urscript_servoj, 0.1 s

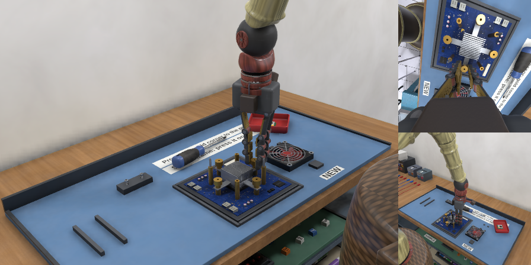R joints -9 12 40 104 1 24 -114, 486 75 68, 0 0 -100, 85 53 1, 16. Torso joints 253. Camera -304 622 596, 80 -41 -43, -48 -88 -4
servoj([-0.1571, 0.2169, 0.6911, 1.8142, 0.0119, 0.4111, -1.9866])
rq_move(224)
set_torso([0.253])

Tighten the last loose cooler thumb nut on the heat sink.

servoj([-0.1579, 0.2188, 0.6912, 1.8127, 0.0038, 0.4106, -1.4809])
rq_move(239)
